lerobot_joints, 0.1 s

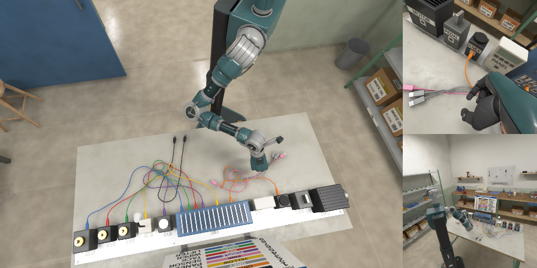R joints -25 31 26 121 32 -82 48, 348 -374 98, -1 35 -94, 67 -69 -27, 9, tips 15 30 123, 16 64 124, 6 44 74, -10 40 66, -21 39 60. Torso joints 807. Base. Camera 224 -774 1142, -19 34 -92, 87 50 1
{"j1.pos": -24.5, "j2.pos": 30.5, "j3.pos": 26.1, "j4.pos": 121.5, "j5.pos": 31.7, "j6.pos": -81.5, "j7.pos": 48.0, "grip.pos": 9, "thumb_x.pos": 15.4, "thumb_y.pos": 29.8, "thumb_z.pos": 123.2, "index_x.pos": 16.1, "index_y.pos": 64.0, "index_z.pos": 124.4, "middle_x.pos": 6.1, "middle_y.pos": 43.8, "middle_z.pos": 74.2, "ring_x.pos": -10.3, "ring_y.pos": 40.1, "ring_z.pos": 66.1, "little_x.pos": -21.3, "little_y.pos": 39.0, "little_z.pos": 59.7, "t1.pos": 806.7, "forward.pos": 0.0, "left.pos": 0.0, "turn_left.pos": 0.0}

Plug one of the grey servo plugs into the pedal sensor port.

{"j1.pos": -25.0, "j2.pos": 32.4, "j3.pos": 23.0, "j4.pos": 120.3, "j5.pos": 37.8, "j6.pos": -73.4, "j7.pos": 36.7, "grip.pos": 15, "thumb_x.pos": 15.2, "thumb_y.pos": 26.1, "thumb_z.pos": 123.9, "index_x.pos": 15.7, "index_y.pos": 68.1, "index_z.pos": 124.9, "middle_x.pos": 5.9, "middle_y.pos": 43.8, "middle_z.pos": 74.9, "ring_x.pos": -10.4, "ring_y.pos": 40.2, "ring_z.pos": 66.6, "little_x.pos": -20.9, "little_y.pos": 39.1, "little_z.pos": 60.3, "t1.pos": 806.6, "forward.pos": 0.1, "left.pos": -0.1, "turn_left.pos": 0.0}
